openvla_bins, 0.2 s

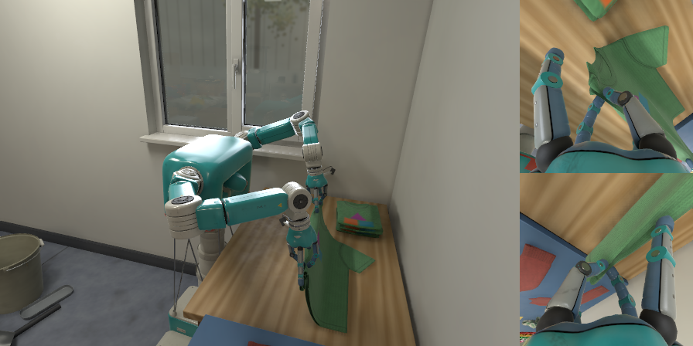R 132 263 887, 17 93 32, 95 -7 -31, 0, tips 0 -6 123, 83 0 119, 0 8 123, -85 0 118. L 241 118 1250, 18 93 32, 95 -8 -32, 0, tips 0 3 124, 75 0 122, 0 -11 124, -75 0 122. Base. Camera 1560, 3 -93 -38

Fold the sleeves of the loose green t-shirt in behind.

124 132 131 127 129 126 0 128 128 128 128 128 128 128 128 128 128 128 128 124 132 131 127 129 126 0 128 128 128 128 128 128 128 128 128 128 128 128 128 128 128
